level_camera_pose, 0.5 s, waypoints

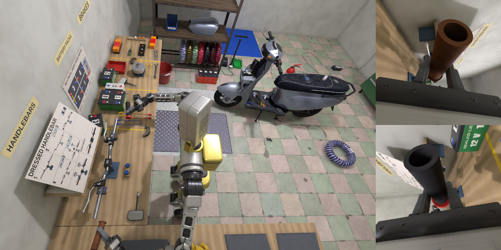R -309 1170 842, -71 11 -69, -6 98 21, 32. L -320 1164 73, -76 -10 64, 27 -94 18, 32. Base. Camera 1353, 10 83 55, 99 -12 0
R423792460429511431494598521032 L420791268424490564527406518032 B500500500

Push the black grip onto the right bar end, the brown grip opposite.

R403798461420500440500600500022 L408798270418485556518402500000
